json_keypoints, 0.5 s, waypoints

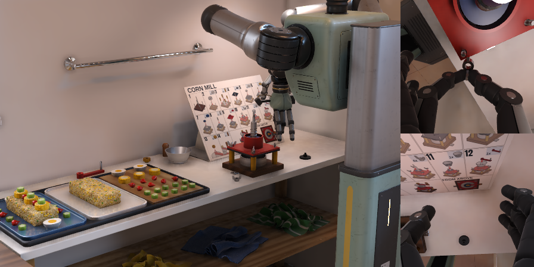R 577 -297 215, 25 0 -97, 0 -100 0, 91, tips 0 -55 145, 23 54 147, 0 54 147, -23 54 147. L 359 -97 139, 1 0 -100, 86 -50 1, 0, tips 0 9 144, 23 -78 145, 0 -7 146, -23 -79 145. Base. Camera -1203 1620 748, 73 -63 -26, -65 -76 0
{"right": {"points": [547.2, -297.5, 331.5, 576.9, -241.6, 215.3, 577.0, -353.1, 215.2], "thumb": [0.0, -55.4, 144.9], "index": [23.0, 53.8, 146.6], "middle": [0.0, 53.8, 146.7], "ring": [-23.0, 53.6, 146.8]}, "left": {"points": [357.8, -96.8, 258.6, 367.2, -102.3, 138.7, 349.9, -92.3, 138.5], "thumb": [0.0, 8.7, 144.4], "index": [23.0, -78.1, 144.6], "middle": [0.0, -6.8, 146.2], "ring": [-23.0, -78.8, 144.9]}, "base": [0.0, 0.0, 0.000]}

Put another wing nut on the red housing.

{"right": {"points": [547.1, -297.9, 331.4, 576.8, -241.8, 215.2, 576.9, -353.8, 215.2], "thumb": [0.0, -54.9, 144.9], "index": [23.0, 54.1, 146.6], "middle": [0.0, 54.9, 146.6], "ring": [-23.0, 54.0, 146.8]}, "left": {"points": [361.0, -96.1, 252.2, 364.8, -98.3, 131.8, 347.6, -88.3, 132.8], "thumb": [0.0, -3.2, 139.0], "index": [23.0, -78.5, 144.7], "middle": [0.0, 11.9, 136.7], "ring": [-23.0, -78.5, 145.1]}}
